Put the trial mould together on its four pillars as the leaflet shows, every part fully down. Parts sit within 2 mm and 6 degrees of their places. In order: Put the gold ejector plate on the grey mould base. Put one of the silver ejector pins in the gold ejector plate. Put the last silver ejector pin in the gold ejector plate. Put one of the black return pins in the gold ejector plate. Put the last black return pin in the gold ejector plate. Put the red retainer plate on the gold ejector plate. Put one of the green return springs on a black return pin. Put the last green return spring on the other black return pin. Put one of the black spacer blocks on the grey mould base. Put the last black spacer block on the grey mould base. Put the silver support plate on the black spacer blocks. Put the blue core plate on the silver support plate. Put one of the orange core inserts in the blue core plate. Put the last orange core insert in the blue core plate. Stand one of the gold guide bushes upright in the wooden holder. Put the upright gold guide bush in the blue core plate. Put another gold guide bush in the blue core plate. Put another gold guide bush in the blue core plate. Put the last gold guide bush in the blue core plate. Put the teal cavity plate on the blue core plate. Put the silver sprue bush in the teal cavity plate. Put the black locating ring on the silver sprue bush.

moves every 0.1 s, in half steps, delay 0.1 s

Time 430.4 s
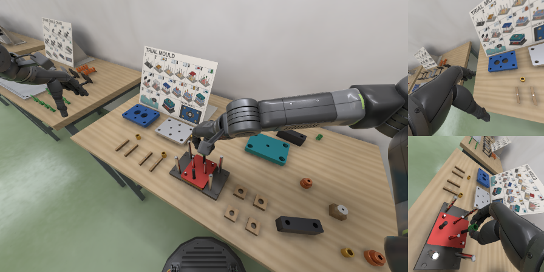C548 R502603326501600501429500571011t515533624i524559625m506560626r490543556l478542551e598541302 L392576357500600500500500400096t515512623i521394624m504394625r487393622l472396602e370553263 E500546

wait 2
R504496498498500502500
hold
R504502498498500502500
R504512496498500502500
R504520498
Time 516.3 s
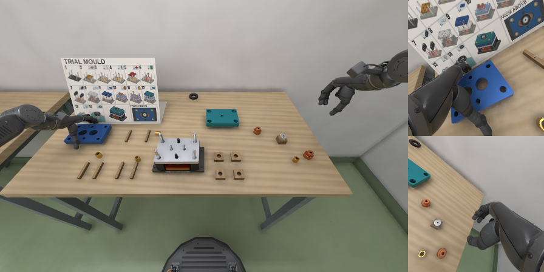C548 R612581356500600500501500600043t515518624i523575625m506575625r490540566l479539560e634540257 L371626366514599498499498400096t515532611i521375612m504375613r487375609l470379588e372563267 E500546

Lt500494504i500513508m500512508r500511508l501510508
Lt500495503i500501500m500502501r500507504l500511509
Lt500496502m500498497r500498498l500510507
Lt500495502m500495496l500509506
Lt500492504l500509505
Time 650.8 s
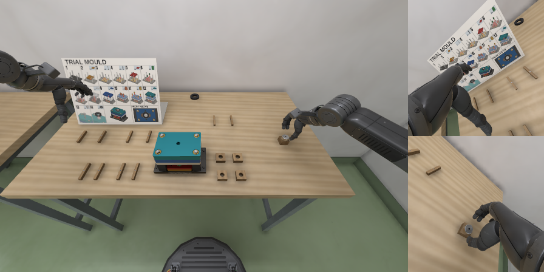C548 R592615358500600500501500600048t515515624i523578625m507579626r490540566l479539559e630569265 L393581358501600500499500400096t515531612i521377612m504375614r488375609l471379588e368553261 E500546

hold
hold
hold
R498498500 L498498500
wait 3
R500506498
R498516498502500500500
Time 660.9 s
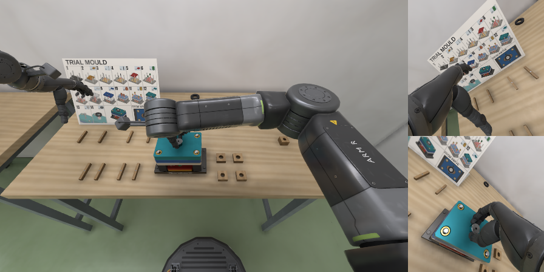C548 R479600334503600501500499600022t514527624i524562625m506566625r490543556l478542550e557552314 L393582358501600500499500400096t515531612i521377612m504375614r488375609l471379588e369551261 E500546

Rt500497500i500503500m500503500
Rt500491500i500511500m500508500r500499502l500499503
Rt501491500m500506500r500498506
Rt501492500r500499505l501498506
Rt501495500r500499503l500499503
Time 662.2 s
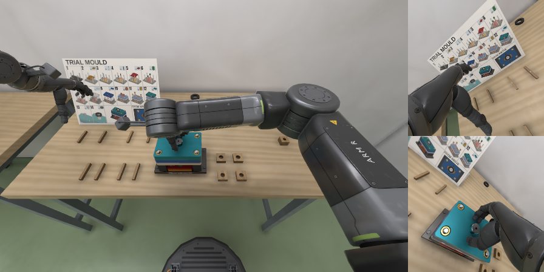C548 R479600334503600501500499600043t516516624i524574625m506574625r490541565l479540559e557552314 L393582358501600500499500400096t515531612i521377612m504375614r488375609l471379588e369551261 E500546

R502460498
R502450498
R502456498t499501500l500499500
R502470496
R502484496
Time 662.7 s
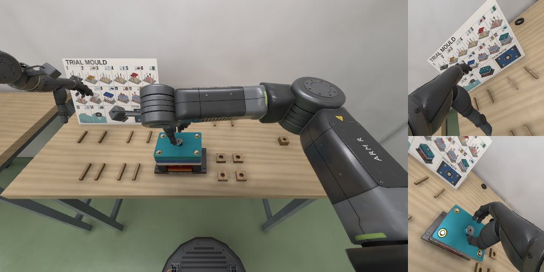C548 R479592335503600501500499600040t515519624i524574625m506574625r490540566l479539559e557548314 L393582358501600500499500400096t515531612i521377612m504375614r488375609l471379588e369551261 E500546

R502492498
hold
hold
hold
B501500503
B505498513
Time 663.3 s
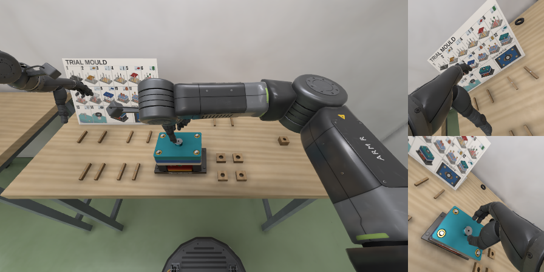C548 R479590334503600501500499600040t515519624i524574625m506574625r490540566l479539559e557547314 L393582358501600500499500400096t515531612i521377612m504375614r488375609l471379588e369551261 E500546

B510496528
B516495543
B521494555
B525493563
B527492570
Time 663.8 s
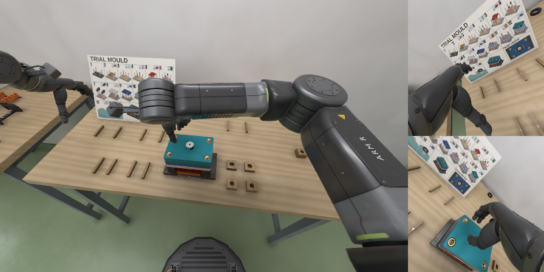C548 R479590335503600501500499600040t515519624i524574625m506574625r490540566l479539559e558547311 L393582358501600500499500400096t515531612i521377612m504375614r488375609l471379588e369551263 E500546

B528492575
B528492576
B527493572
B525493566
B521494556
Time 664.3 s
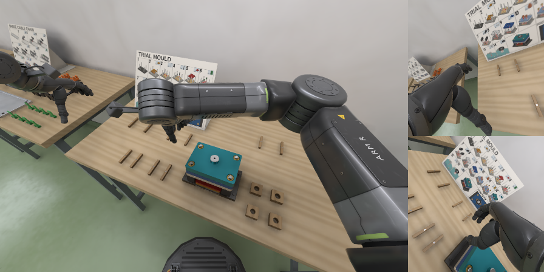C548 R478590334503600501500499600040t515519624i524574625m506574625r490540566l479539559e558547311 L393582358501600500499500400096t515531612i521377612m504375614r488375609l471379588e369551263 E500546

B517495545
B511497531
B506498517
hold
hold
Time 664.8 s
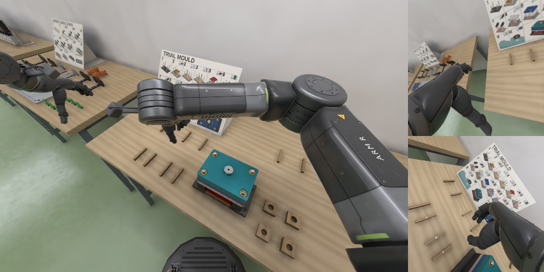C548 R478590334503600501500499600040t515519624i524574625m506574625r490540566l479539559e557547313 L393582358501600500499500400096t515531612i521377612m504375614r488375609l471379588e369551260 E500546

hold
hold
Rt500499500i500501500m501501500
R510500504t500494500i500507500m501507500
R522500509t500488500i500512500m500512500
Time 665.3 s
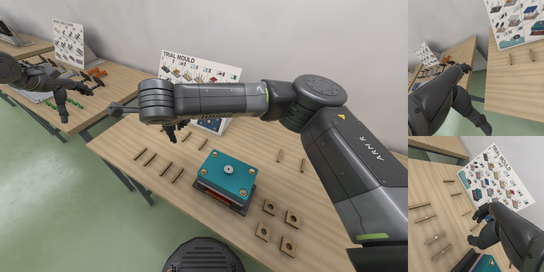C548 R479590334503600501500499600041t515519624i524575625m506575625r490540566l479539559e557547313 L393582358501600500499500400096t515531612i521377612m504375614r488375609l471379588e369551261 E500546

R547504522t500484500i500516500m500516500
R568508533
R590512546t500493500
R601514553500500502500
R605514557m500501500e591510478
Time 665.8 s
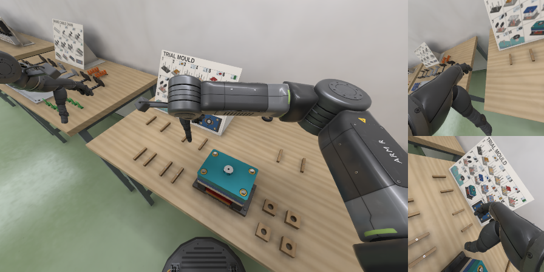C548 R493592343503600501500499600075t515502624i524592625m506592625r490540566l479539559e569549313 L393582358501600500499500400096t515531612i521377612m504375614r488375609l471379588e369551261 E500546

R605514555e585506474
R607514555e581508470
R607514557e579512466
R605514557500500502500e567512467
R605516555e561512467
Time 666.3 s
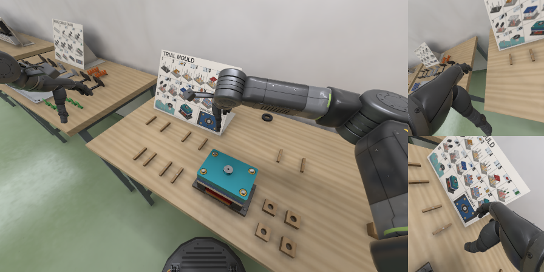C548 R517596358502600501500499600076t515501624i524592625m506592625r490540566l479539559e590552307 L393582358501600500499500400096t515531612i521377612m504375614r488375609l471379588e369551261 E500546

R607516555500502502500e555512467
R607516555e547510470
R607512557
R605514555
R607514557500500502500
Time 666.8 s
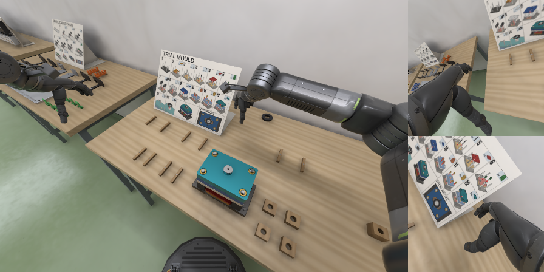C548 R542600374501600501501499600076t515501624i524592625m506592625r490540566l479539559e603554300 L392582358501600500499500400096t515531612i521377612m504375614r488375609l471379588e369551261 E500546

R605516555
R607514557
R605516555e504504498
R605514555
R603516555
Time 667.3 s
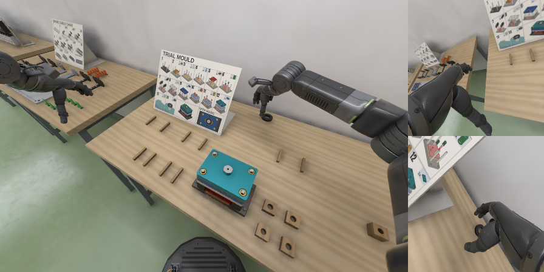C548 R567605389501600500501500600076t515501624i524592625m506592625r490540566l479539559e607557296 L392582358501600500499500400096t515531612i521377612m504375614r488375609l471379588e368551261 E500546

R592530550500502502500
R578546540
R551560526
R529562513
R508548504
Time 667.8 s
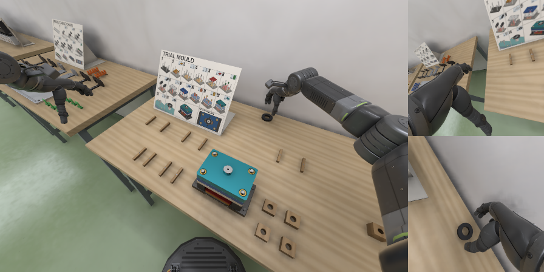C548 R585615400500600499501501600076t515501624i524592625m506592625r490540566l479539559e603562299 L392582358501600500499500400096t515531612i521377612m504375614r488375609l471379588e368551260 E500546

R502530500
R500512500
hold
hold
hold
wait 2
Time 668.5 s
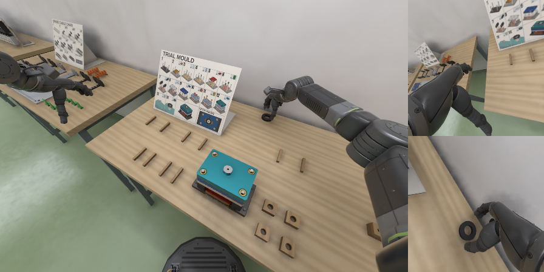C548 R586621400500600500502500600076t515501624i524592625m506592625r490540566l479539559e601565299 L392582358501600500499500400096t515531612i521377612m504375614r488375609l471379588e368551260 E500546

hold
R500498496
hold
R500498498
hold
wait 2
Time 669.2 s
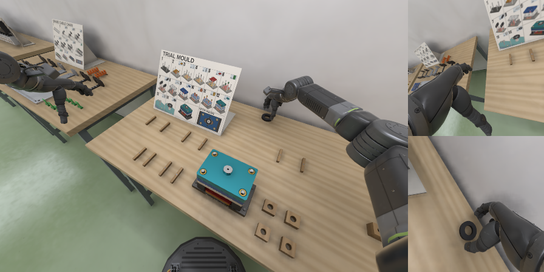C548 R586621400500600500502500600076t515501624i524592625m506592625r490540566l479539559e601565299 L392582358501600500499500400096t515531612i521377612m504375614r488375609l471379588e368551260 E500546

R502504496
R502514496
R502526496502500500500
R502530498
R502528498
R502520498
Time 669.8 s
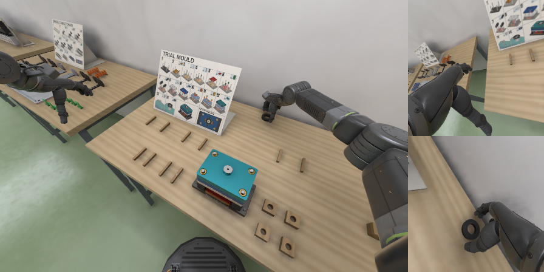C548 R586626400500600500502500600076t515501624i524592625m506592625r490540566l479539559e601568299 L392582358501600500499500400096t515531612i521377612m504375614r488375609l471379588e368551260 E500546

hold
hold
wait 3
Rt500505500i500494500m500495500
hold
Rt500505500i500493500m500495500
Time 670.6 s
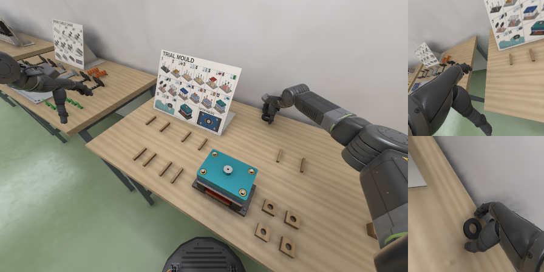C548 R586628400500600501501499600071t515504624i524589625m506590625r490540566l479539559e601569299 L392582358501600500499500400096t515531612i521377612m504375614r488375609l471379588e368551260 E500546

Rt500504500i500494500m500495500
Rt500504500i500494500m500495500
Rt500504500i500494500m500495500
Rt500504500i500495500m500495500
Rt500504500i500495500m500495500
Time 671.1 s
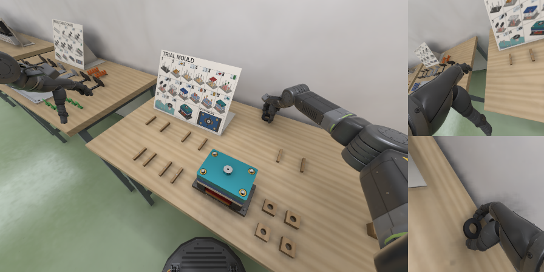C548 R586628400500600501501499600057t515509624i524580625m506583625r490540566l479539559e601569299 L392582358501600500499500400096t515531612i521377612m504375614r488375609l471379588e368551260 E500546

Rt500504500i500501500m500495500
Rt500499500m500495500
Rt500501500i500499500m500499500
Rt501507500i500496500m500498499r500500499
Rt501513499i500493500m500496499r500500497l501501498
Rt501516498i499493499m500493498
Rr500500497l501500497
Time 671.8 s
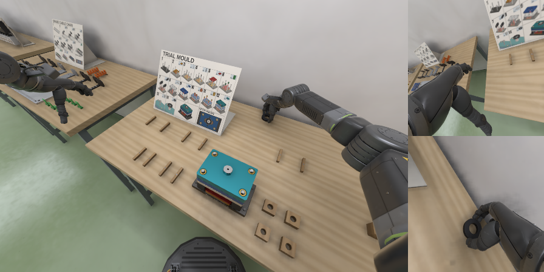C548 R586628400500600501501499600051t515512625i524578625m506578625r490540565l479539559e601569299 L392582358501600500499500400096t515531612i521377612m504375614r488375609l471379588e368551260 E500546

Rt501515498i499491499m500492498r500500497l500500498
Rr500500497l500500498
Rr500500497l500500498
Rt500515498r500500497l500501498
hold
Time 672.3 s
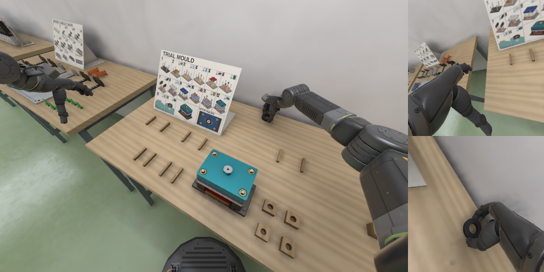C548 R586628400500600501501499600049t515513624i524577625m506577625r490540560l479539555e601569299 L392582358501600500499500400096t515531612i521377612m504375614r488375609l471379588e368551260 E500546

R500488498i499492499r500501498l500501498e500488502
R498476494
R487452481500502500500
R474438461500506500500r499501499l500501498
R455440436500510500500
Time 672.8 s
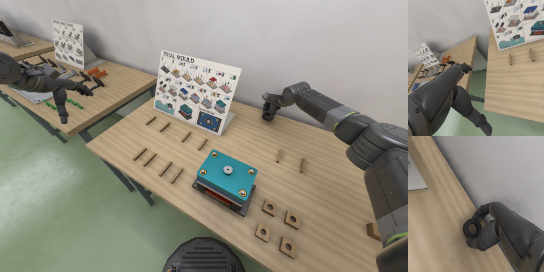C548 R585625399500600500502500600049t515513624i524577625m506577625r491541558l479541552e603566298 L392582358501600500499500400096t515531612i521377612m504375614r488375609l471379588e368551260 E500546

R440452417500514500500
R430462405500514500500t501515498r500501499
R428462405500516500500e531480473
R430464405498516500500e521480481
R428464405498516500500e513484487
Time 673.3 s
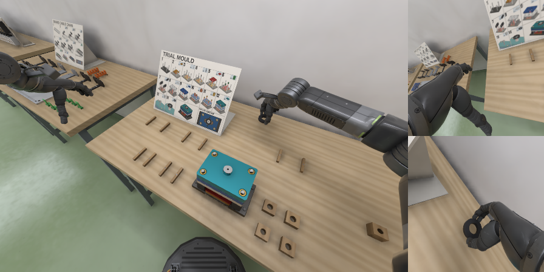C548 R572613380500600502513498599049t515513624i524577625m506577625r490542556l478542551e614561290 L392582358501600500499500400096t515531612i521377612m504375614r488375609l471379588e368551261 E500546

R428464405498514500500e506486496
R427464403498514502500e500486502
R429464403498516500500
R429464403498516500500
R428464405498516500500
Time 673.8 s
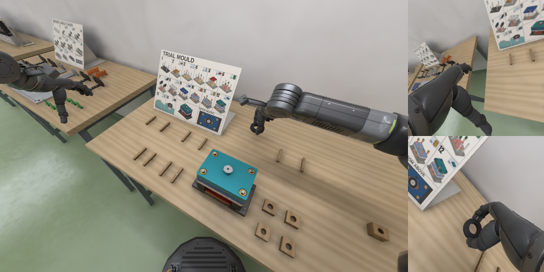C548 R555605356500600501526499597049t515513624i524577625m506577625r490542556l478542551e616557288 L392582358501600500499500400096t515531612i521377612m504375614r488375609l471379588e368551261 E500546

R428464405498514500500
R428462403498514500500e458478542
R430464403498514500500e446454547
R428464403498516500500e434424551
R428464405498516500500e422406550
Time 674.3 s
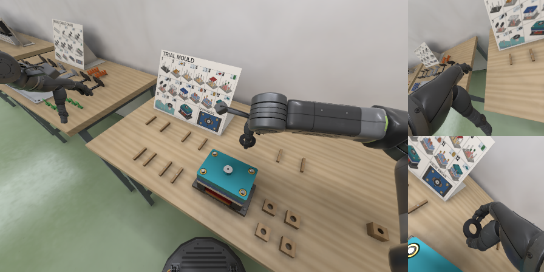C548 R538597333500600501538499593049t515513624i524577625m506577625r490542556l478542551e607553297 L392582358501600500499500400096t515531612i521377612m504375614r488375609l471379588e369551261 E500546

R430464405498516500500e408398544 Le498496498
R434468409498514500500e399396533
R446496424498512498500e407414524
R461518444498510500500e419434514
R480530467e446462506 L504496498
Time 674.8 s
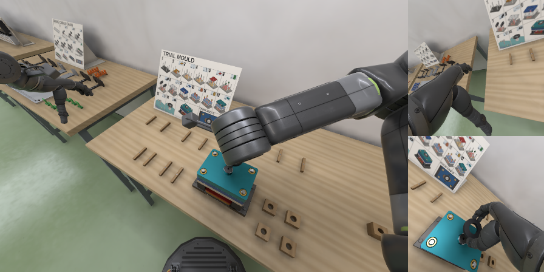C548 R524590312500600501548499588049t515513624i524577625m506577625r490542556l478542551e586530305 L392582358501600500499500400096t515531612i521377612m504375614r488375609l471379588e369550261 E500546

R493522486e472478501
R502510496498500500500e492492500
Re496498500
hold
hold
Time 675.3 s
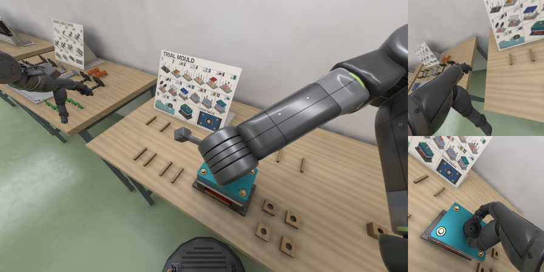C548 R521596307500600500551500586049t515513624i524577625m506577625r490542556l478542551e579525306 L393582358501600500499500400096t515531612i521377612m504375614r488375609l471379588e369551261 E500546

hold
hold
Rt502515498m500493499r500501500
hold
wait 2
R500500500502500502500e494492498
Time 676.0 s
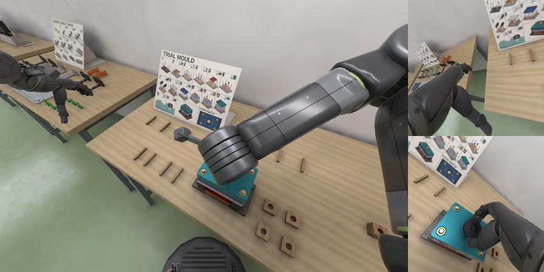C548 R520596307500600500551500586049t516513624i524577625m506577625r490543556l478542551e579525306 L393582358501600500499500400096t515531612i521377612m504375614r488375609l471379588e369551261 E500546

R500504502504500502500e490484496 Le500508500
R500508502e488482497
R502514500e488488499
R502516498e490498502
R502516498
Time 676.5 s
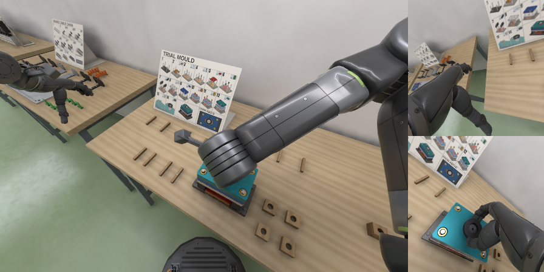C548 R520597307500600502551499586049t516513624i524577625m506577625r490543556l478542551e578522305 L393582358501600500499500400096t515531612i521377612m504375614r488375609l471379588e369552261 E500546

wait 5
Rt500508499i499496499m500496499
Rt500501500i500500501m500499500
Rt500499500i500501500m500501500
R502498498t500499500i500502500m500502500
Rt500498500i500502500m500502500
Rt500498500i500503500m500503500
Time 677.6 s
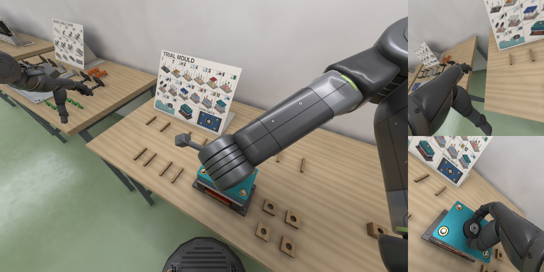C548 R520600307500600502551499586053t515511624i524579626m506579626r490543556l478542551e577523306 L393582358501600500499500400096t515531612i521377612m504375614r488375609l471379588e369552261 E500546

Rt500493500i500509500m500509500r500499502l500499503
Rt500495500r500498506
Rr500499505l501498506
Rr500499503l500499503
Rr500500502
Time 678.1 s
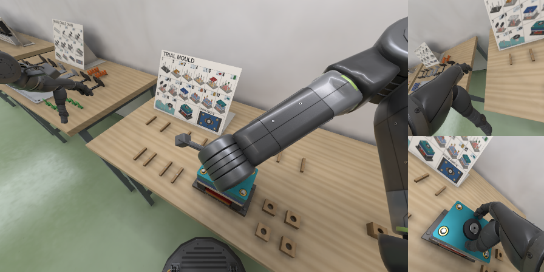C548 R520600307500600502551499586068t515505624i524588626m506588626r490541561l479540555e577523306 L393582358501600500499500400096t515531612i521377612m504375614r488375609l471379588e369552261 E500546

Rr500500502l500500502
Rr500500502
Rr500500502
Rr500500502l500500502
hold
R502490498r500499501l501500501
R504478500r500499501
R514454505
R529438515
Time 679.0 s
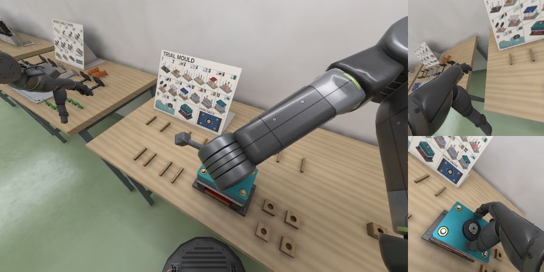C548 R520598307500600502551499586069t515505624i524588626m506588626r490540566l479539559e577522305 L393582358501600500499500400096t515531612i521377612m504375614r488375609l471379588e369552261 E500546

R557438531
R584456546
R599470556t500501500e613510437
R601474557e603512431
R590476552
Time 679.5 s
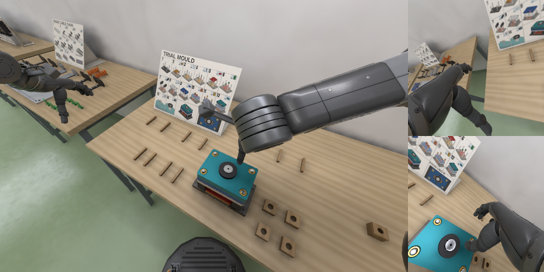C548 R534586316499600502551499586069t515505624i524588626m506588626r490540566l479539559e598519295 L393582358501600500499500400096t515531612i521377612m504375614r488375609l471379588e369552261 E500546

R574480543
R549486528
R531492515
R512496505
hold
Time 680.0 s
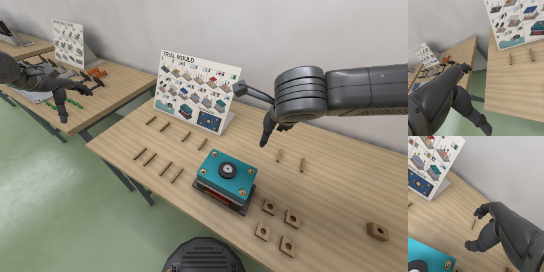C548 R549582326499600501551499586068t515505624i524588626m506588626r490540566l479539559e613523284 L392582358501600500499500400096t515531612i521377612m504375614r488375609l471379588e368552261 E500546

hold
R502498498
hold
hold
hold
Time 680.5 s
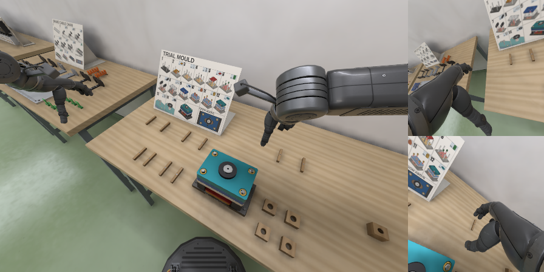C548 R550582327500600502551499586068t515505624i524588626m506588626r490540566l479539559e613523284 L392582358501600500499500400096t515531612i521377612m504375614r488375609l471379588e369552261 E500546

hold
hold
hold
hold
hold
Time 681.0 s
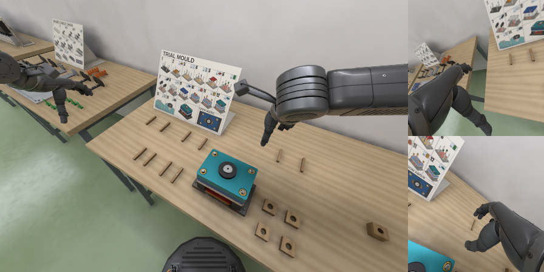C548 R550582327500600502551499586068t515505624i524588626m506588626r490540566l479539559e613523284 L392582358501600500499500400096t515531612i521377612m504375614r488375609l471379588e369552261 E500546

done
